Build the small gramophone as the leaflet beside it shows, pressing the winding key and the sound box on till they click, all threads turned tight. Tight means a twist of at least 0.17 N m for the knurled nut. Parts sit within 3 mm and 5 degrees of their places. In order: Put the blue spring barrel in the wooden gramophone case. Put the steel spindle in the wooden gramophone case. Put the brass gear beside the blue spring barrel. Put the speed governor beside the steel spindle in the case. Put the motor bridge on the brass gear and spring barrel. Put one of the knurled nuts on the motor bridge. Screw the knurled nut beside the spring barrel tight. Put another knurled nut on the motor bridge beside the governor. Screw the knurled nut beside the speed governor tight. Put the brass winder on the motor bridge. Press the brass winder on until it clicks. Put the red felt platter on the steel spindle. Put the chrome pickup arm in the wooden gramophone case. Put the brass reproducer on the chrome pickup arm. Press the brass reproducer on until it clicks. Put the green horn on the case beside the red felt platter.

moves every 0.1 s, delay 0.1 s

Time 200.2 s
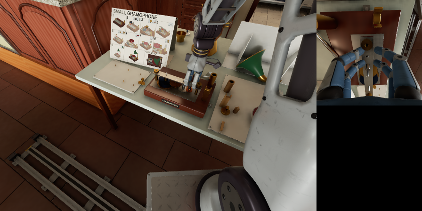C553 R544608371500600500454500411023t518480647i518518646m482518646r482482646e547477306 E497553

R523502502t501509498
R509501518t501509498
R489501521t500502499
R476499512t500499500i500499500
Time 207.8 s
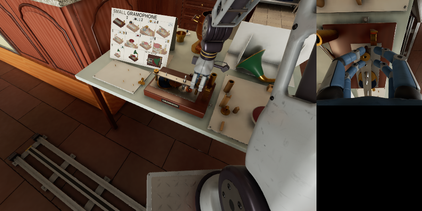C553 R551608369500600500454500411018t519485645i518518646m482518646r482482646e551477305 E497553

R489501521t500498501
R476500512t500497501i500499500
R476500497i500492499
R490500482i500490498
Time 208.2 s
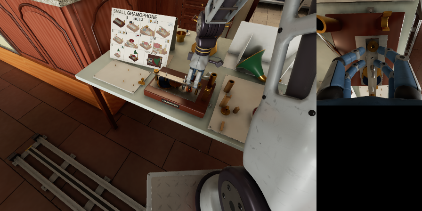C553 R545609373500600500454500411023t519483646i518521647m482518646r482482646e547478307 E497553

R511499479i500497499
R524500487i500499500
R523501502
R509501517t500508498
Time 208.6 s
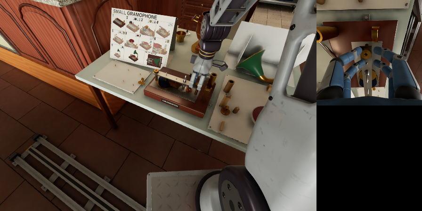C553 R550608368499600500454500411023t518479647i518518646m482518646r482482646e549476304 E497553

R489501521t500502500
R476500513
R477500497t500499500
R491499482t500499500i500490497
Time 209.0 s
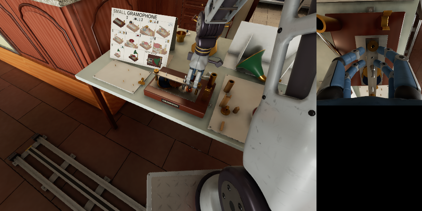C553 R545609373500600500454500411022t519482646i518520647m482518646r482482646e547478307 E497553

R511499479i500497499
R524501487i500499500
R523502502t501508498i500501500
R509501517t501508498i500501500
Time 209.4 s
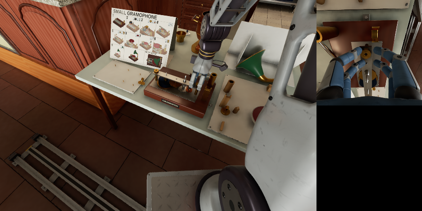C553 R551609369499600500454500411021t518480647i518518646m482518646r482482646e550477305 E497553

R489500521t500502499i500501500
R477499513t500500501i500499500
R477500497i500491498
R490500482i500490498
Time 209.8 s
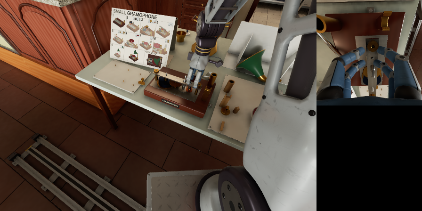C553 R546609374500600500454500411025t519482647i518523647m482518646r482482646e549479308 E497553

R511500479i500497499
R524500487t500502499
R523501502t501508497i500501500
R509501517t501508497i500501501
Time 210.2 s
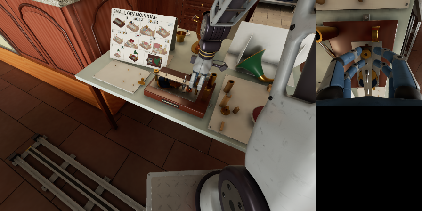C553 R551608369499600500454500411021t518481647i518518646m482518646r482482646e550477305 E497553

R490501521t500502499
R477499513t500499500
R477500497i500491498
R490500482i500490497
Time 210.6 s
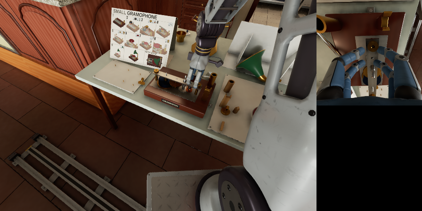C553 R545609373500600500454500411023t518482646i518521647m482518646r482482646e548478307 E497553

R510500479i500497499
R524500487t500502500
R524501502
R510501517t501509498i500501500
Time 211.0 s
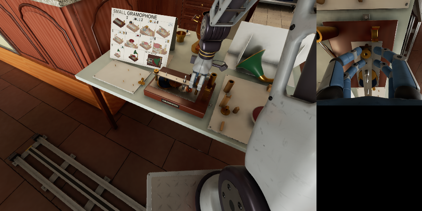C553 R550608368499600500454500411023t518478647i518518646m482518646r482482646e549476304 E497553

R489501521t500502499
R476499513i500499500
R476500497t500499500i500491498
R490499482t500499501i500490498
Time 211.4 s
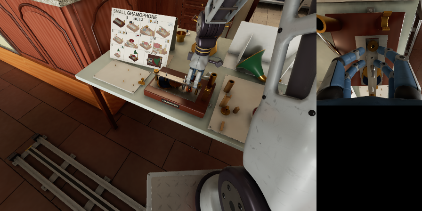C553 R546609374500600500454500411025t518482646i518523647m482518646r482482646e549479308 E497553

R511499479i500497499
R524500487
R524502502t502508498i500501500
R510501517t501509497
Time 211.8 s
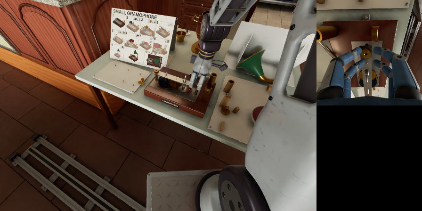C553 R551608369499600500454500411022t518480647i518518646m482518646r482482646e550477305 E497553

R489501521t500502499
R478500516i500499500
R484500512
Ri500489498
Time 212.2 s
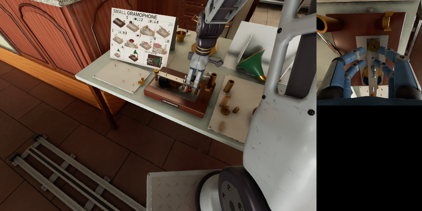C553 R546609375500600500454500411026t518482646i518524648m482518646r482482646e548479309 E497553

Rt500499500i500491498
R500500500i500491498
R498500496
R493500486i500492497
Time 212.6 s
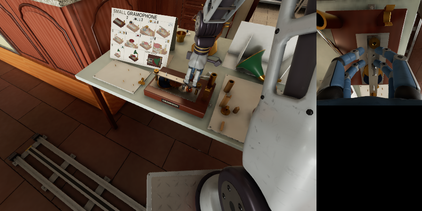C553 R546609375500600500453500412023t518482646i518520647m482518646r482482646e548479309 E497553

R496499478i500494498
R512499478i500499499
R524500487i500504501
R523501503t502509498
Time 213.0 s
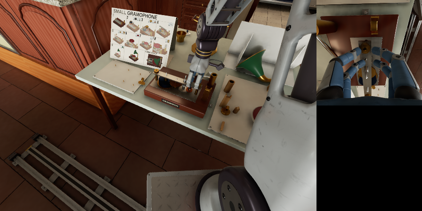C553 R548608368500600501454501411025t517473648i518514645m482518646r482482646e548476304 E497553

R509501518t501508498
R489501521t500502500i500502501
R476500512
R474500499t500499500
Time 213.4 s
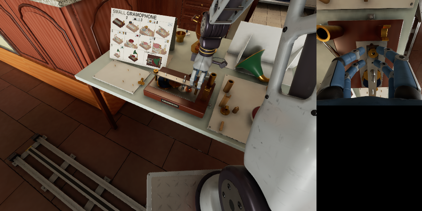C553 R547609374500600500454499411028t518483646i518526648m482518646r482482646e549479308 E497553

R490500483t500495500i500494498m500504500r500496500
R511499479t500494500i500502499m500505500r500495500
R523500485i500504500m500505500
R521501495
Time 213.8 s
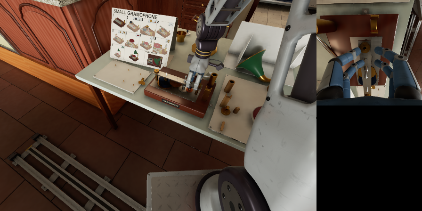C553 R547608368500600501454500411033t517472648i518521646m482521646r482478646e548476304 E497553

R509501506t501504499
R500500508
R494500506
R492500505
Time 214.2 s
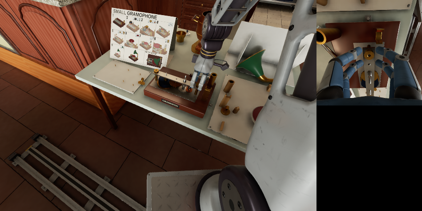C553 R550609370499600500454500411031t519476646i518523647m482524646r482477646e550477305 E497553

R493499504500503500500
R496498503500510500500
R500498503500515500500
R502499502500517500500
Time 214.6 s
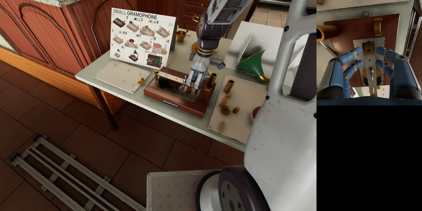C553 R548608371500600500443500418031t519476646i518523647m482524646r482477646e549477306 E497553

R502500502500517500500
R502500502500517499500
R502500502500517499500
R501500502500517500500
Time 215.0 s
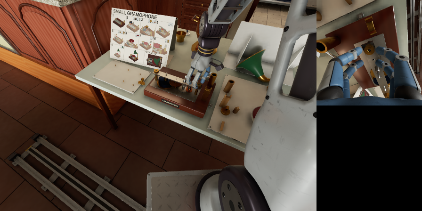C553 R549608372500600500423500436031t519476646i518523647m482524646r482477646e549478306 E497553

R502500502500517500500
R502500501500517500500
R502501501500517500500
R503502501500517500500
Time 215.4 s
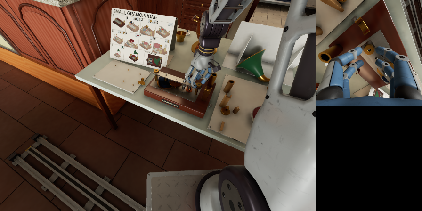C553 R550608373500600500409500458031t519476646i518523647m482524646r482477646e550478307 E497553

R503502501500515500500
hold
R500500500500502500500
hold
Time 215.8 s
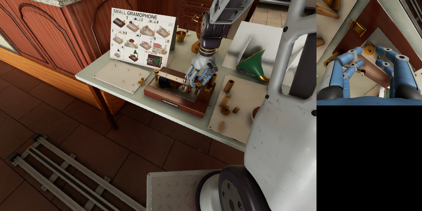C553 R551608373500600500404500470031t519476646i518523647m482524646r482477646e550478307 E497553

Rt500502500i500497500m500498500r500502500
Rt500504500i500495500m500495500r500504500
Rt500504500i500495500r500504500
Rt500504500i500495500m500495500r500504500
Rt500504500i500495500m500495500r500504500
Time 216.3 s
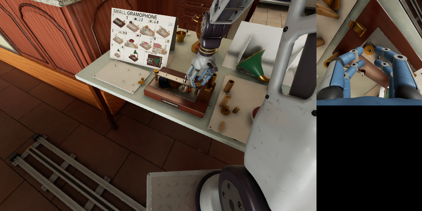C553 R551608373500600500405500470022t519481646i518519647m482519646r482481646e550478307 E497553

Rt500504500i500499500m500495500r500504500
Rt500499500m500495500r500504500
Ri500500499m500495500r500504500
Rm500495500r500504500
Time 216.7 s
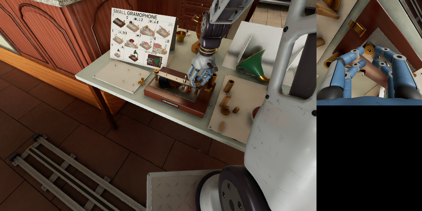C553 R551608373500600500405500470022t519481647i518519647m482513646r482485646e550478307 E497553

Rm500495500r500504500
Rm500495500r500505500
Rm500495500
Rm500495500r500505500
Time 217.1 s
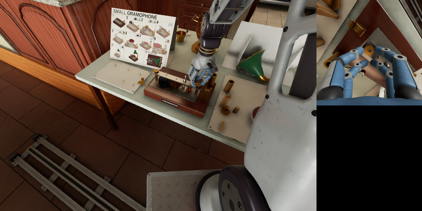C553 R551608373500600500405500470023t519480646i518519647m482508647r482490646e550478307 E497553

Rr500505500
Rr500505500
Rt500507498i500490497m500490495r500509496
Rt500515494i500478491m500478487r500520488
Rt500522490i500468484m500469479r500529480
R501500500500503500500
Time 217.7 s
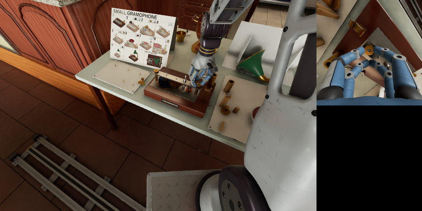C553 R551608373500600500405500470017t519483646i518517646m482504646r482494646e550478307 E497553

R502500501500510500500i500469484m500470481r500529482
R502500501500516500500
R503501501500518500500t500520491
R503501501500519500500
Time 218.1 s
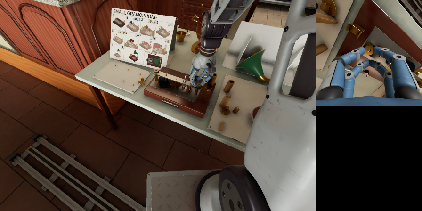C553 R551608373500600500401500490016t518484645i518516646m482504646r482495645e551478307 E497553

R503502500500519499500t500517493i500473488m500473484r500525485
R504504500500519499500i500477489m500474485r500524486
R504504500500519500500t501513494i500476488m500473483r500525484
R504504500501519500500t502514493i500474487m500472482r500527483
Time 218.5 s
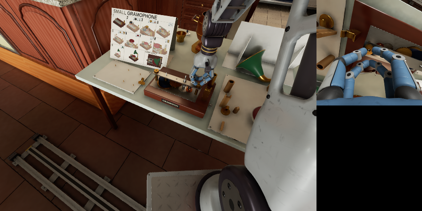C553 R553608373500600500402500517010t517488644i518514645m482504646r482495645e551478307 E497553

R504504499501519499500t502515492m500471481
R503504499500516499500i500473486m500470480r500528482
R502504499500509500500
hold
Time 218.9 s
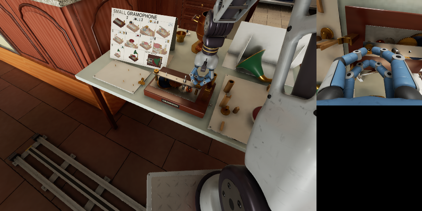C553 R553607373500600500407500537009t517488644i518513644m482504646r482495645e551478307 E497553

hold
R500500500500500500500
hold
hold
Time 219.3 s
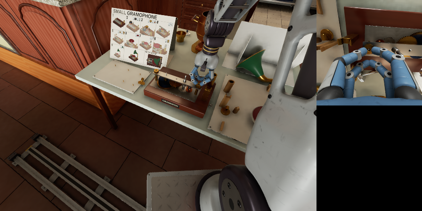C553 R553607373499600500408499538009t518488644i518513645m482504646r482495645e552478307 E497553

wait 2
Rt501513494i500477488m500475484r500524485
Rt501503499i500490496m500493494r500507495
Rt501493502i500505501m500513500r500487500
Rt501489502i500510502m500520501r500482501
Rt500487503i500512502r500483502
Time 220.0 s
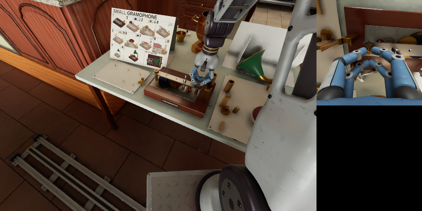C553 R553607373499600500408499538011t518487644i518514645m482509645r482490645e552478306 E497553

Ri500508501
Rt500498501i500503501m500504501r500496501
Rt500501500r500499500
R499502500500495499500i500499500
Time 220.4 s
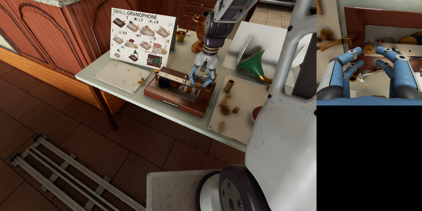C553 R553607373499600500408499538032t518476647i518523647m482524647r482476647e552478306 E497553

R499505501500488499500m500499500
R498505501500483500500r500501500
R497502501500482500500
R497500500500481500500
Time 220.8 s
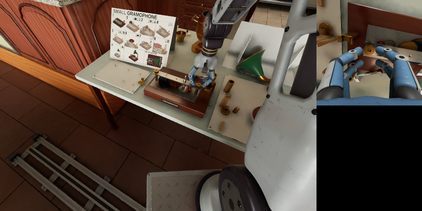C553 R553609373500600500402500520030t518477647i518523647m482523647r482477646e551479308 E497553

R497500500500481500500
R497500500500482501500
R497500500500482501500
R498501500500482500500
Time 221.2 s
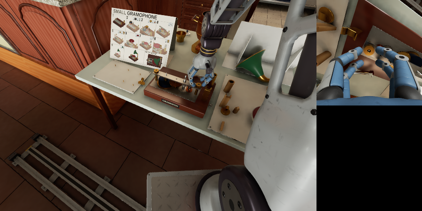C553 R552609373500600500400500496030t518477647i518523647m482523647r482477646e551479308 E497553

R497502499501482500500
R498502499500487500500m500499500
R499501499500494500500m500501500
hold
